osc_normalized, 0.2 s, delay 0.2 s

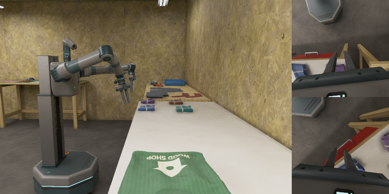R 584 -28 857, 24 0 -97, 75 63 18, 29. L 600 304 911, 0 -18 -98, 0 98 -18, 29. Base. Camera 777 -1892 1206, -1 99 -16, 100 1 0

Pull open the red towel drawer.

[0.008, -0.003, -0.064, 0.054, -0.073, -0.182, 0.55, 0.000, 0.000, 0.000, 0.000, 0.000, 0.000, 0.54, 0.000, 0.000, 0.000]
